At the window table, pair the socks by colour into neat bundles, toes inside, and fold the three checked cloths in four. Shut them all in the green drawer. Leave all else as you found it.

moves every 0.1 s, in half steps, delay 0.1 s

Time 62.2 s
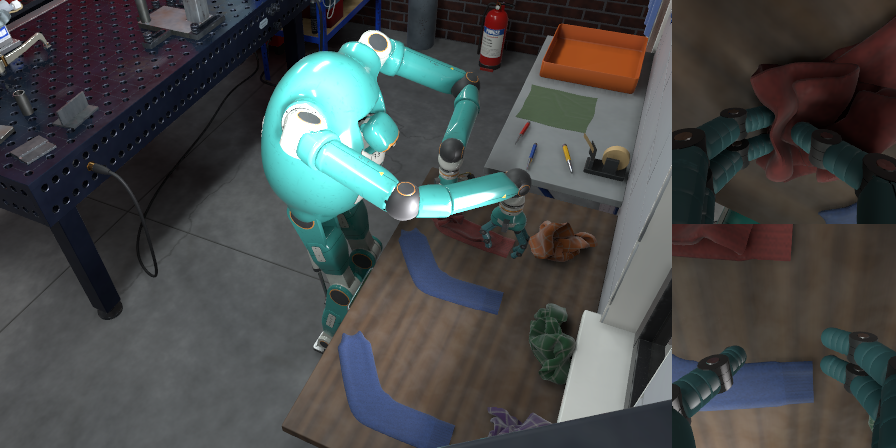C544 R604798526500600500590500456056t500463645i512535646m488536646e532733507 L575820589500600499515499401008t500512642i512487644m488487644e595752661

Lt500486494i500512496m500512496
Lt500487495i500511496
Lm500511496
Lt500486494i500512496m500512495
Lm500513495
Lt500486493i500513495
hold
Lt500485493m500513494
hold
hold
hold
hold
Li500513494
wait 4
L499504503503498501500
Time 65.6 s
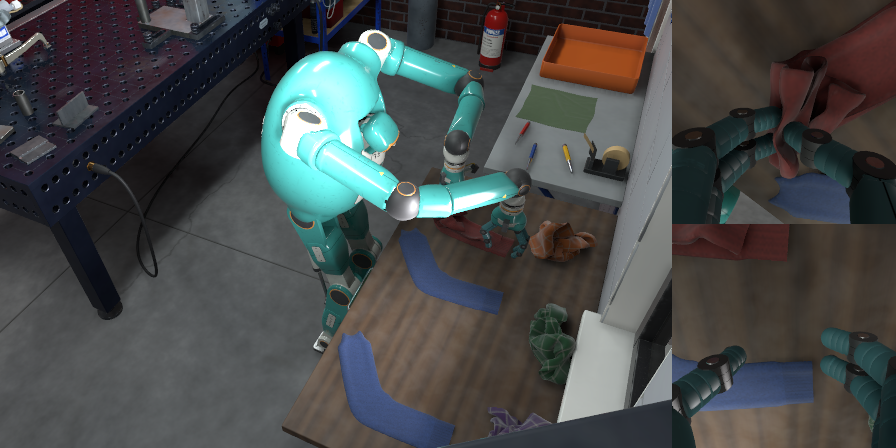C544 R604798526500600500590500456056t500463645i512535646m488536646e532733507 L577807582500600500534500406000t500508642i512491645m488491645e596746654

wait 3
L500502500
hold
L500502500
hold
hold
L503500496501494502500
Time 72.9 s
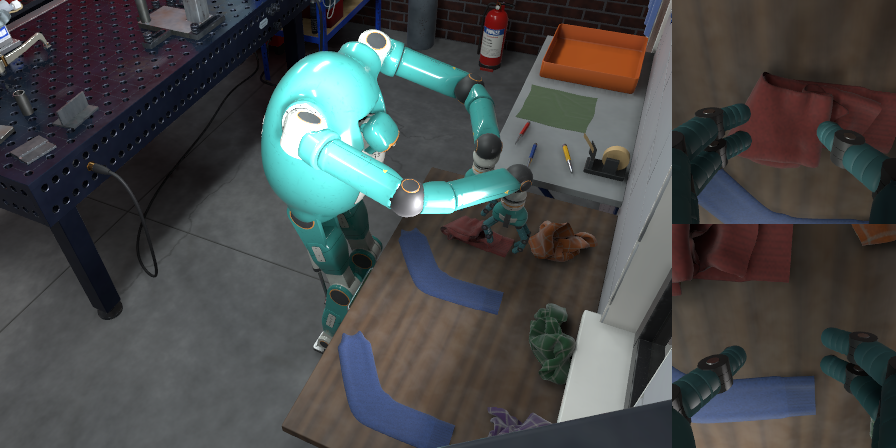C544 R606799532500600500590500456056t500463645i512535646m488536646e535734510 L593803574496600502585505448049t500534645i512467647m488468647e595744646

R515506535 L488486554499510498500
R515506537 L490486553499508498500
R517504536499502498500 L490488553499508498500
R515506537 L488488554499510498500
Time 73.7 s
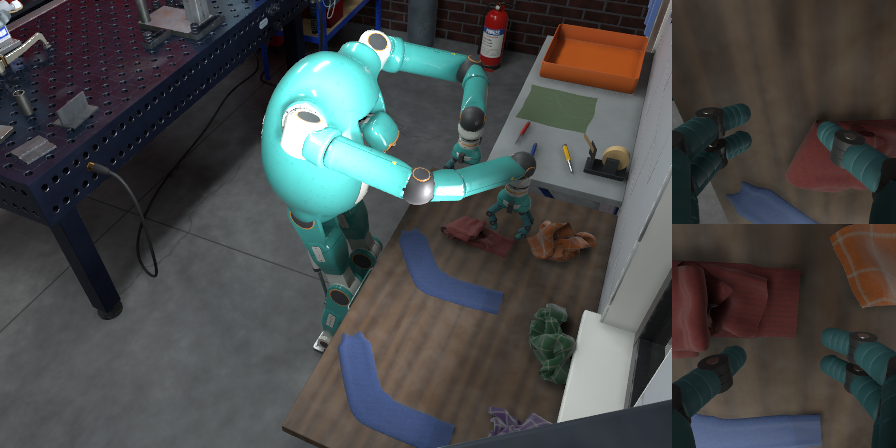C544 R613802548500600500588500453056t500463645i512535646m488536646e542736523 L588797597500600500578500437049t500534645i512467647m488468647e599742669

R504502509500502500500 L498496514
hold
L500500500
hold
hold
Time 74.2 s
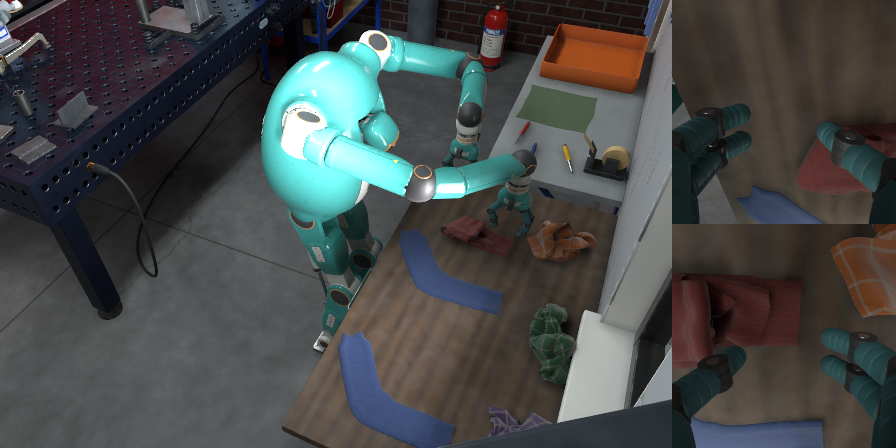C544 R613802550500600500588500453056t500463645i512535646m488536646e543736525 L587796600500600500577500436049t500534645i512467647m488468647e599742673

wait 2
L502498499
R498502501
hold
R500500500
hold
R500502500t500502500i500499500m500499500
R501506502t500506500i500496500m500496500
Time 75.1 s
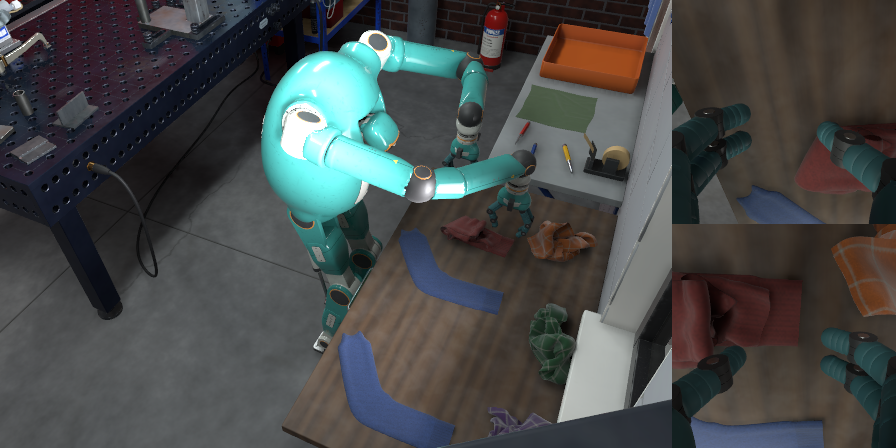C544 R613802550500600500588500453056t500463645i512535646m488536646e543736525 L587796600500600500577500436049t500534645i512467647m488468647e599741673

R501510502t500501500i500499500m500499500
R503514501500502500500t500508499i500493499m500493499
R503516501t500503500i500497500m500497500
R501518502500502500500t500505500i500496500m500496500
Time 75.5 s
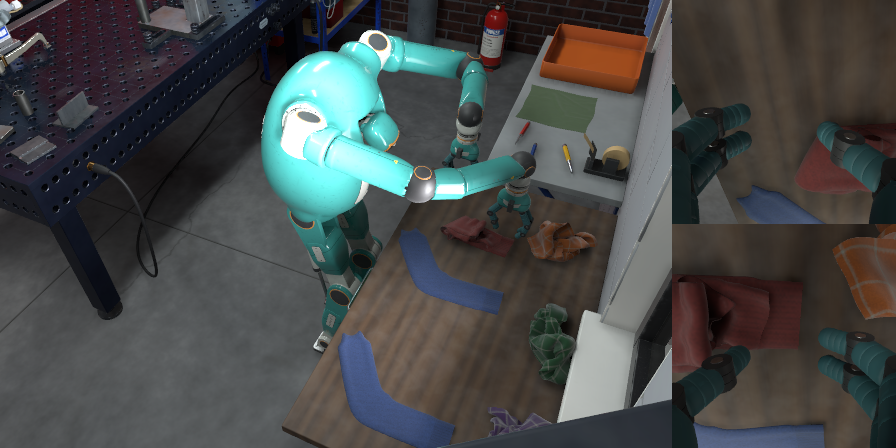C544 R614804550500600500588500452049t500466645i512533646m488533646e543737526 L587796600500600500577500436049t500534645i512467647m488468647e599741673

R501518502t500511498i500492499m500492499
R501518502500502500500t500501500i500500501m500499500
R503516501t500506499i500495499m500495499
R503516501500502500500t500499502i500499501m500499501
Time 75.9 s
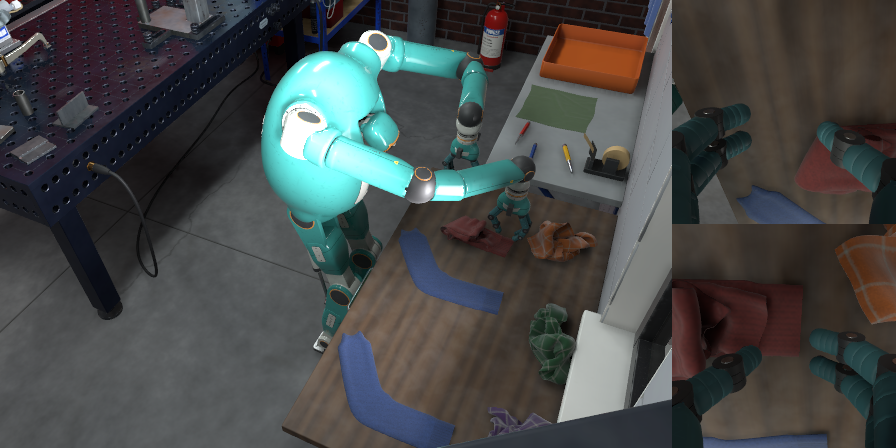C544 R614808550500600500587500451034t500475644i512526646m488526646e544739528 L587796600500600500577500436049t500534645i512467647m488468647e599741673

R503516501t500502501i500496500m500497501
R502516504500502500500t500502501i500497501m500497501
R502516504t500504500i500496500m500496500
R503518501499502498500t500504500i500496500m500495500
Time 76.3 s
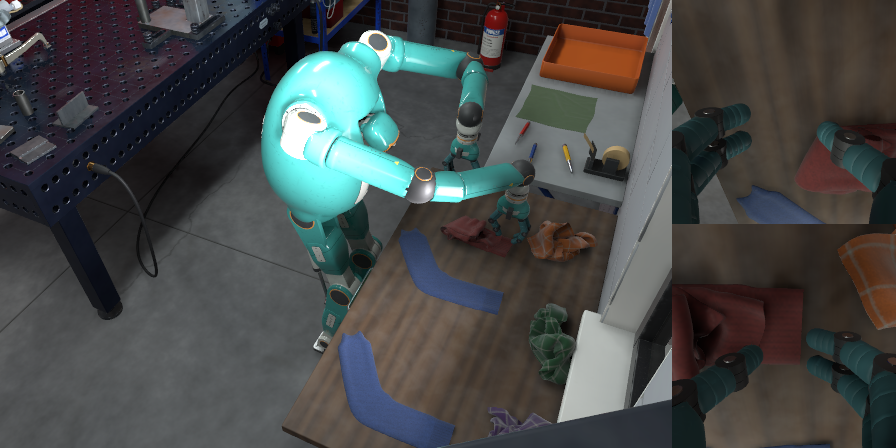C544 R614812551500600500586500450031t500476645i512524646m488524646e544741530 L587796600500600500577500436049t500534645i512467647m488468647e599741673

R502518499t500504500i500495500m500495500
R500518500500502500500t500503499i500497499m500498499
R501516502t500511497i500492498m500492498e502500508
R501518502t500502500i500499500m500498500
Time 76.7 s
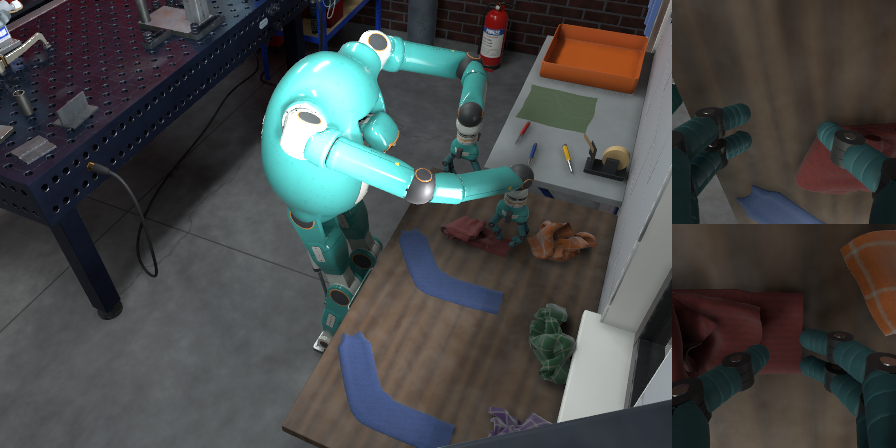C544 R615815551500600500586500449022t500481645i512519646m488519646e544743531 L587796600500600500577500436049t500534645i512467647m488468647e599741673

R500516500t500506498i500495499m500495499
R500518500t500495502i500502501m500502501
R502514499m500502501
R500512500
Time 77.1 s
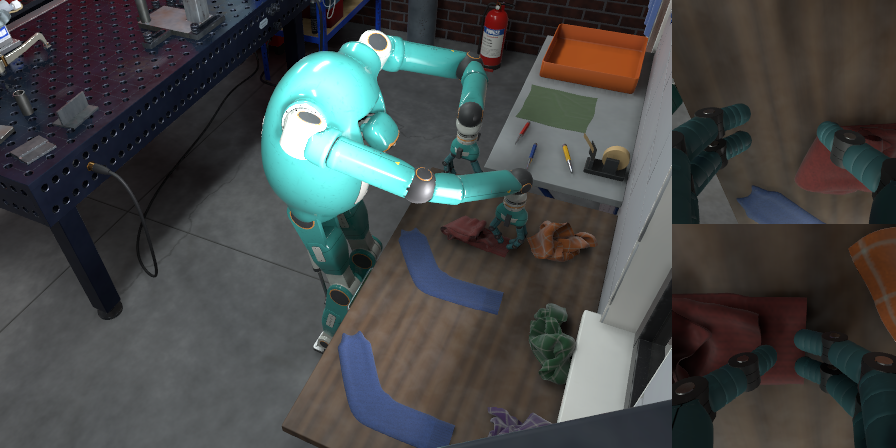C544 R615819551500600500586500448012t500486644i512515645m488515645e544744533 L587796600500600500577500436049t500534645i512467647m488468647e599741673

R500508500
R500504500
hold
Rt500498501i500501501
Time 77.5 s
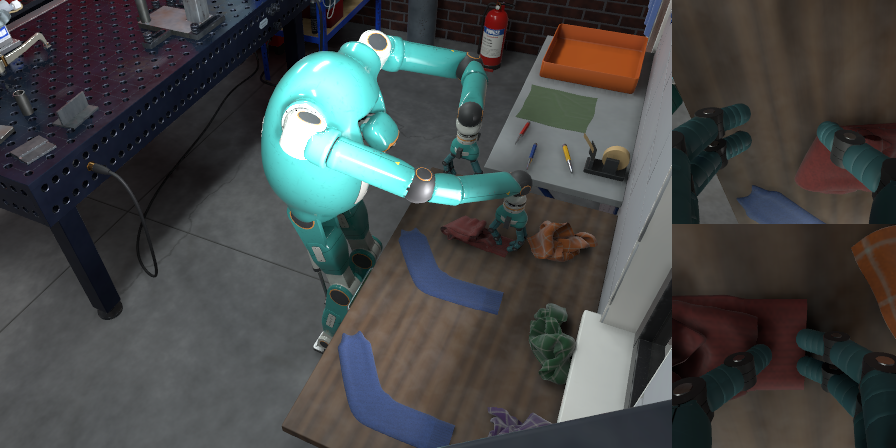C544 R615821551500600500586500448018t500482645i512517646m488517646e544744534 L587796600500600500577500436049t500534645i512467647m488468647e599741673

Rt500498500
Rt500502499i500499500m500499500
Rt500507498i500495499m500495499
Rt500512496i500492497m500491497
Rt500512496i500491497m500491497
Rt500514494i500490496m500489496
Rt500508497i500493498m500493498
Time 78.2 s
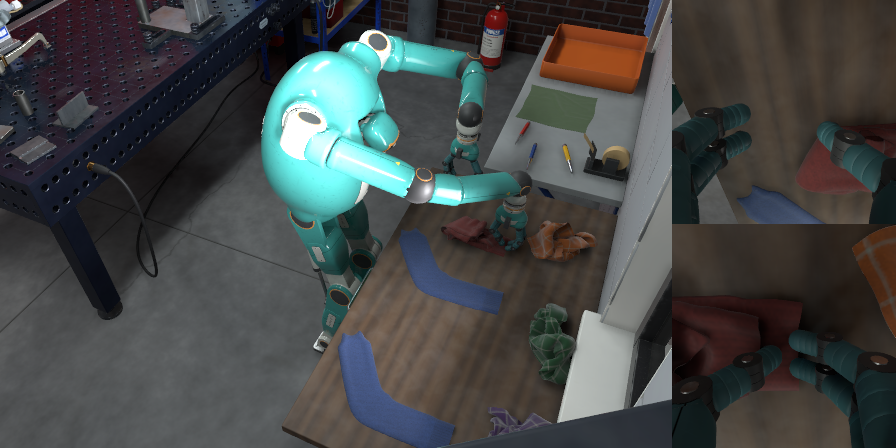C544 R615821551500600500586500448001t500492642i512510644m488510644e544745534 L587796600500600500577500436049t500534645i512467647m488468647e599741673

Rt500507497i500493498m500493498
Rt500504499i500495499m500495499
Rt500508497i500493498m500493498
hold
Rt500512494i500491496m500490496
Rt500513493i500489495m500488495
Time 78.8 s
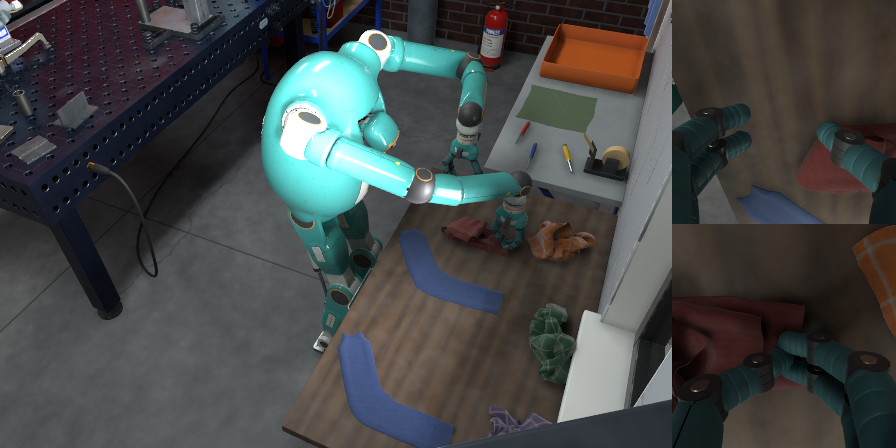C544 R615821551500600500586500448000t500498641i512504643m488505643e544744534 L587796600500600500577500436049t500534645i512467647m488468647e599741673

hold
Rm500488494
Rt500512493i500490496m500488494
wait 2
Rt500513493i500490495m500487494
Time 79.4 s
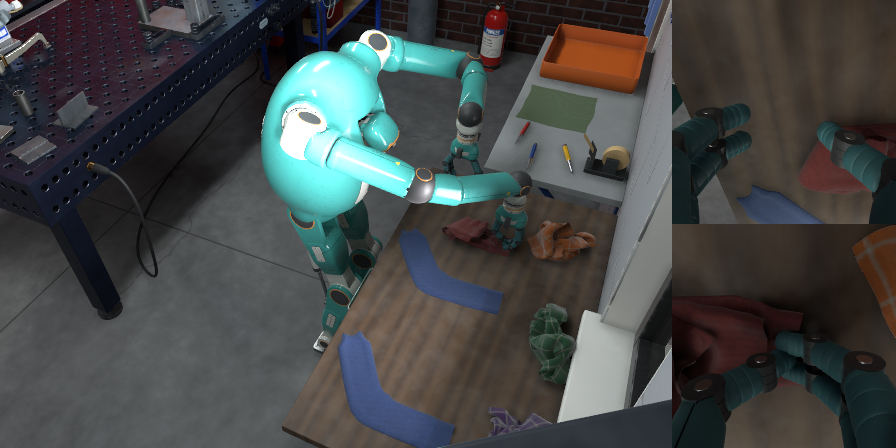C544 R615821551500600500586500448000t500500641i512502643m488504644e544744534 L587796600500600500577500436049t500534645i512467647m488468647e599741673

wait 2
Rt500513492i500489495
R500498500
R498494501499500498500m500487494
R496488502497500495500t500514492
R496484502497500493500m500486493
R496482502497500493500i500489494m500486493
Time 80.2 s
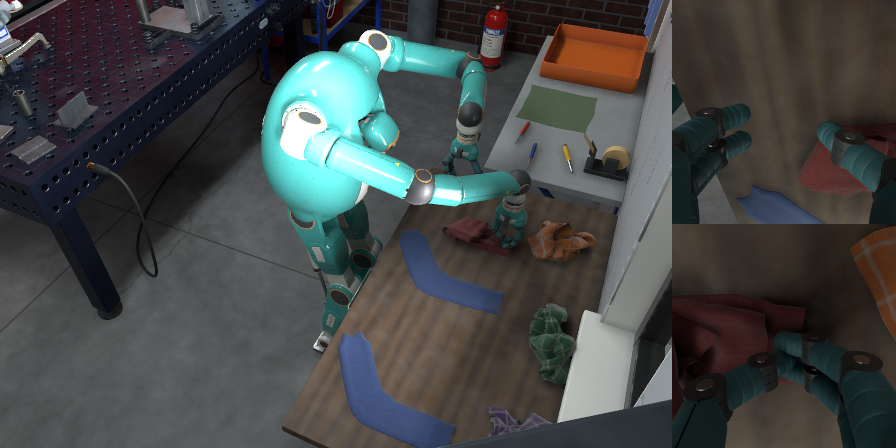C544 R614820551502600499586498449000t500500641i512501644m488503644e543744531 L587796600500600500577500436049t500534645i512467647m488468647e599741673

R495482504497500493500
R494482505496500491500
R491484504496500491500
R495490503
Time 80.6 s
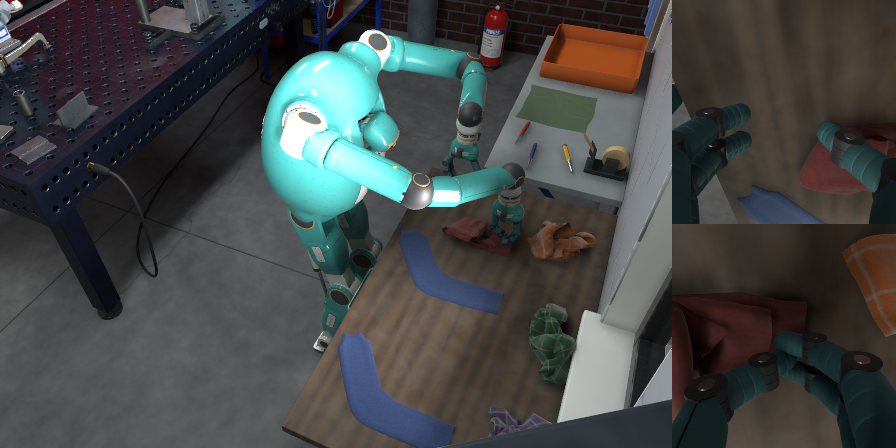C544 R614815552508600496585491449000t500501641i512501644m488503644e541743525 L587796600500600500577500436049t500534645i512467647m488468647e599741673

Rt500512493i500490495m500488494
Rt500506497i500495498m500493497
R500500500t500504498i500497499m500494498
Rt500498500i500502500m500499499
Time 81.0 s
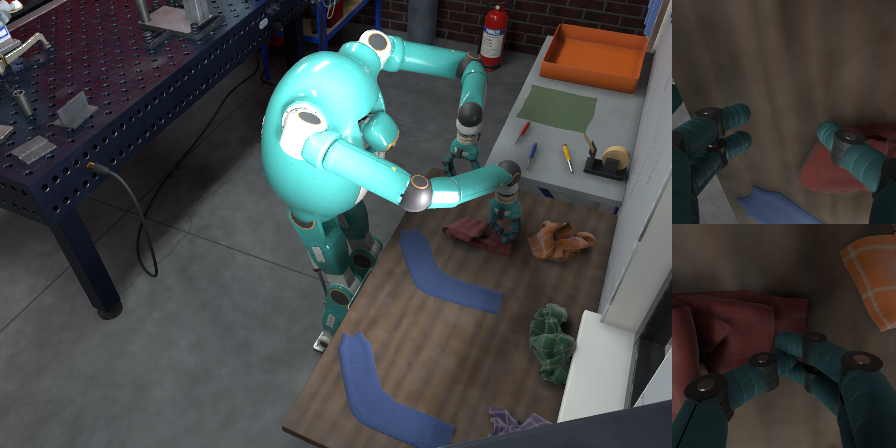C544 R613814552510599495585489449000t500500642i512502644m488504645e541742524 L587796600500600500577500436049t500534645i512467647m488468647e599741673

R500502500501500502500t500488502i500509502m500507501
R498504501502500504500t500486503i500511503m500509502
R498504501502500504500t500484503i500513503m500511502
R498502501502500504500t500491502
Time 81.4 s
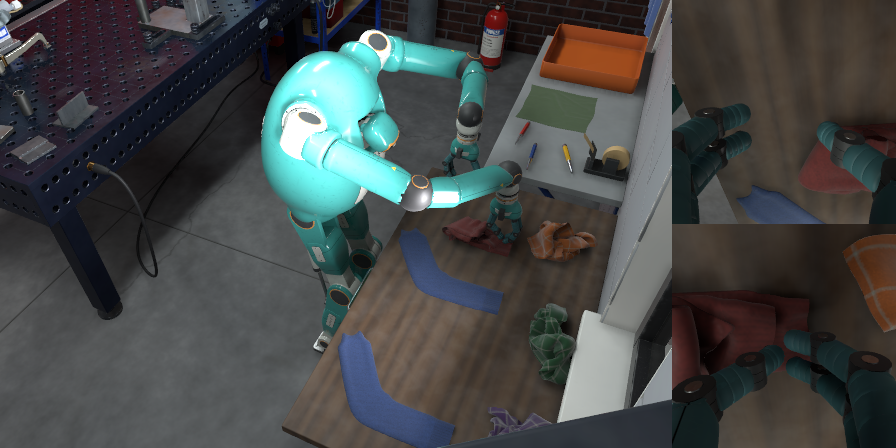C544 R613815552509600496585490449004t500489644i512510647m488510646e541742524 L587796600500600500577500436049t500534645i512467647m488468647e599741673

R498502501502500504500t500493501i500507500m500507500
R500502500502500504500m500504500
R500504500502500504500t500496500i500505500m500505500
R500502500502500504500i500503500
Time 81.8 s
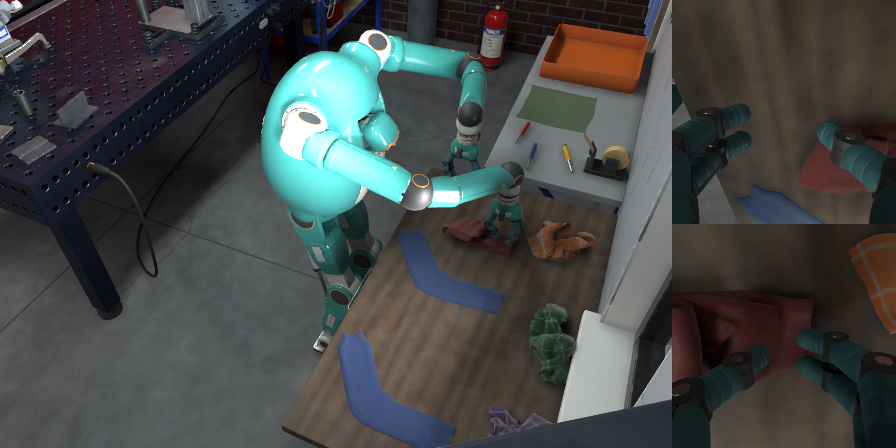C544 R612815552506600497586493449021t500480645i512518647m488518647e541743525 L587796600500600500577500436049t500534645i512467647m488468647e599741673

R499502503502500504500t500496500i500505500m500505500
R499502503502500504500i500503499
R498504501502500504500t500495501i500505500m500505500
R500502500502500504500t500497500i500503500
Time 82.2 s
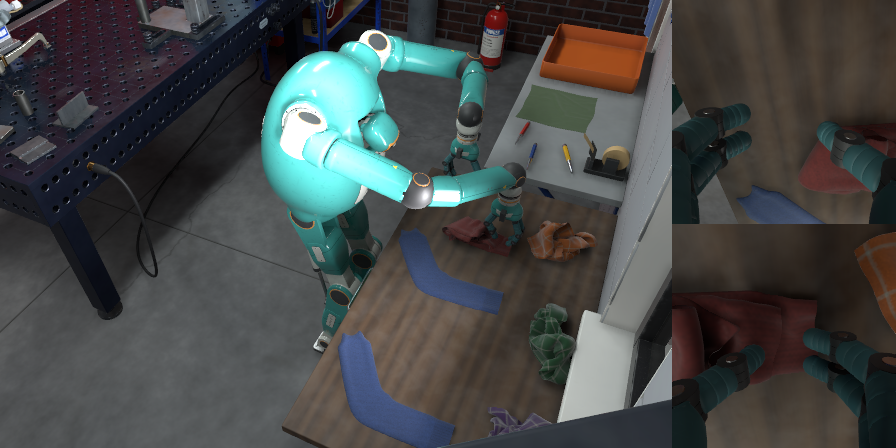C544 R612816553503600498586496449029t500477645i512522647m488523647e542743527 L587796600500600500577500436049t500534645i512467647m488468647e599741673

R500502500502500504500t500495500i500505500m500505500
R500502500502500504500
R499506503502500504500
R501512502
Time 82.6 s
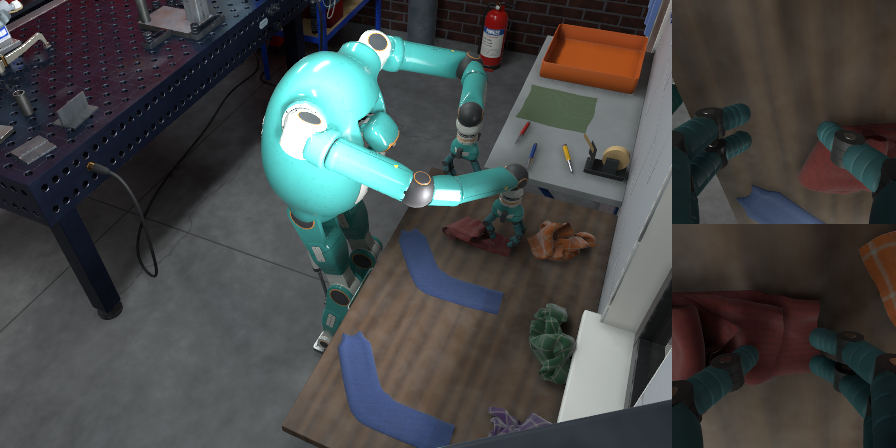C544 R612816553500600500586499448039t500472645i512527647m488527647e543743528 L587796600500600500577500436049t500534645i512467647m488468647e599741673

R500516500
R499516498
R500514500
R500510500
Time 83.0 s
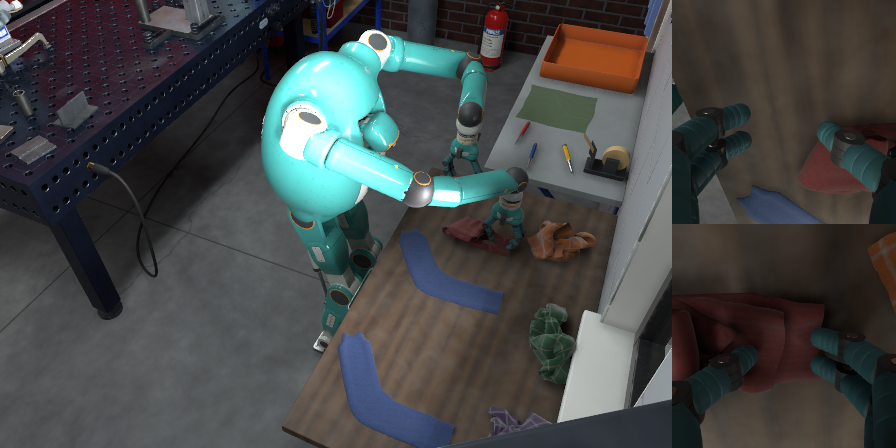C544 R612820553500600500586500449040t500471645i512528647m488528647e543744530 L587796600500600500577500436049t500534645i512467647m488468647e599741673

R500506500
R500504500
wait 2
Rt500502500i500498500m500498500
Rt500506499i500495499m500494499
Rt500502499i500498499m500497499
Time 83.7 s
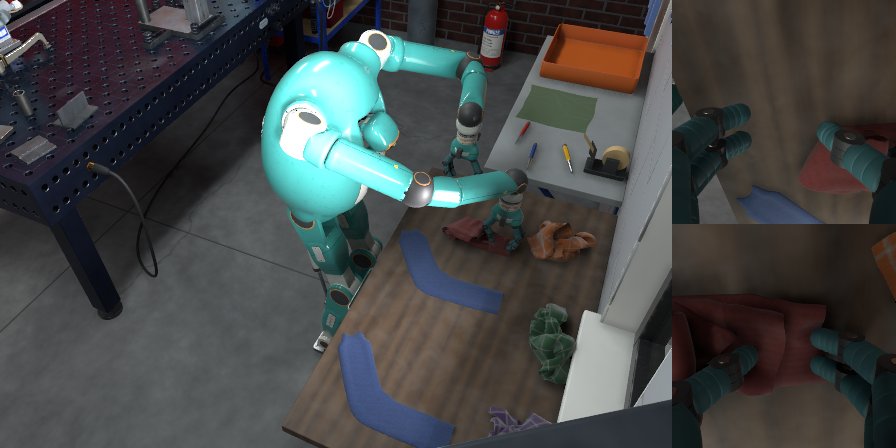C544 R612820553500600500586500449039t500472645i512527647m488527647e543745531 L587796600500600500577500436049t500534645i512467647m488468647e599741673

Rt500508498i500494498m500493498
R502502499t500501500i500499500m500499500
R502502499t500508499i500494499m500494499
Rt500514496i500489498m500489497
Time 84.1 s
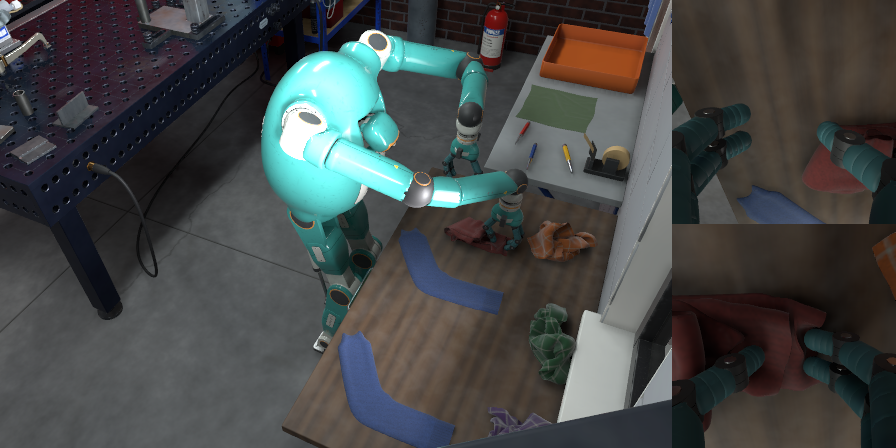C544 R612821553500600500586500449029t500477644i512523645m488522646e543745531 L587796600500600500577500436049t500534645i512467647m488468647e599741673

Rt500515495i500488497m500488497
Rt500514495i500488497m500488497
Rt500505499i500494499m500494499
R502500499t500501502i500498501m500498501
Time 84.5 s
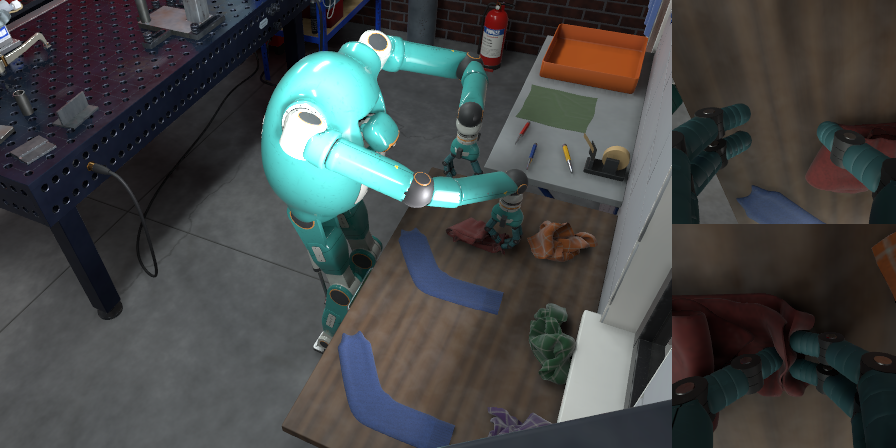C544 R612821553500600500586500449002t500492640i512511643m488510643e543745531 L587796600500600500577500436049t500534645i512467647m488468647e599741673

Rt500497503i500501502m500500502
Rt500498502
Rt500498502
Rt500500501i500499500m500498500
hold
R502502499t500505498i500495498m500495498
Rt500509496i500492497m500492497
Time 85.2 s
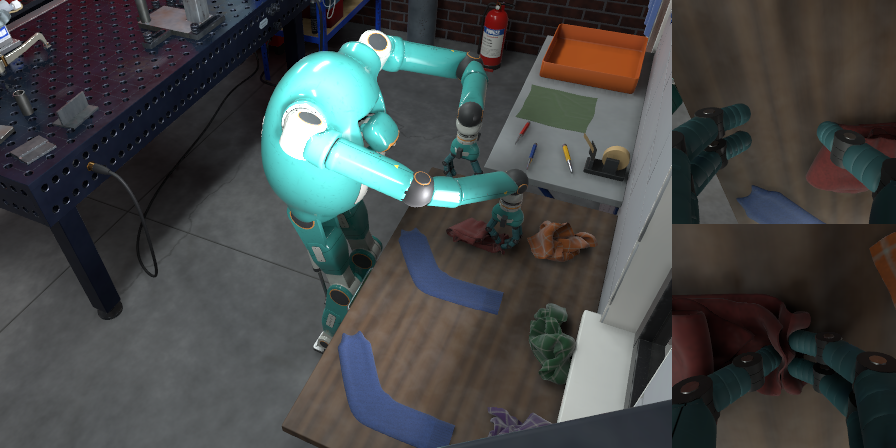C544 R612821553500600500586500449004t500490643i512511645m488510645e543745531 L587796600500600500577500436049t500534645i512467647m488468647e599741673

Rt500515492i500487495m500487494
Rt500516492i500487495m500487494
Ri500487495m500487494
R502500499t500516492
Rm500487494
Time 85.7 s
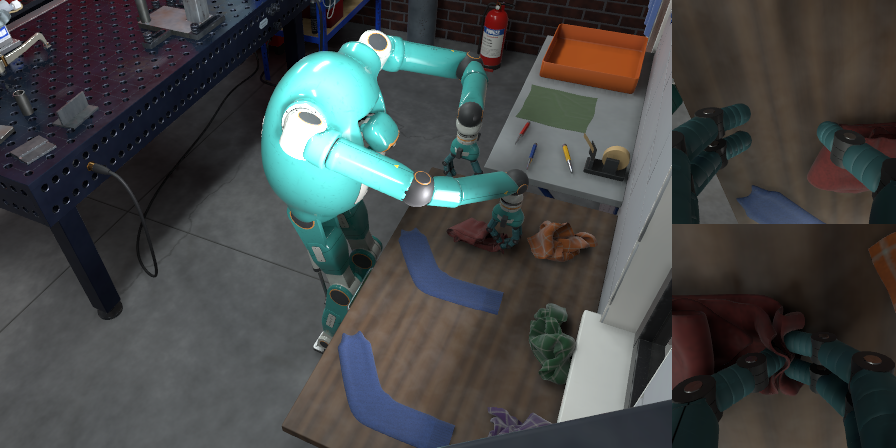C544 R613821553500600500586500449000t500493642i512508644m488507644e543745531 L587796600500600500577500436049t500534645i512467647m488468647e599741673

Ri500487494
Rm500486494
hold
hold
Rt500516491i500486494
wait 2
R500498500499500498500
R498492501498500496500t500517491
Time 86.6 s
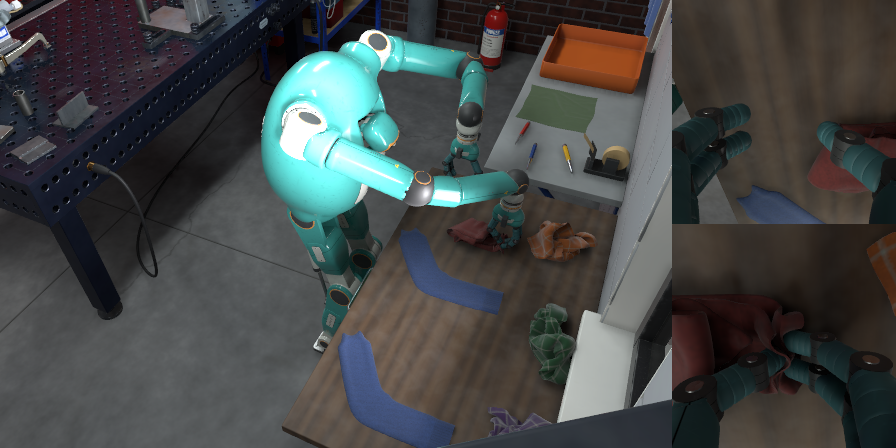C544 R613821553500600500586500449000t500493642i512507644m488507645e543745532 L587796600500600500577500436049t500534645i512467647m488468647e599741673

R497486499497500495500
R498482501497500493500
R496482502496500491500m500486493
R495482503496500491500
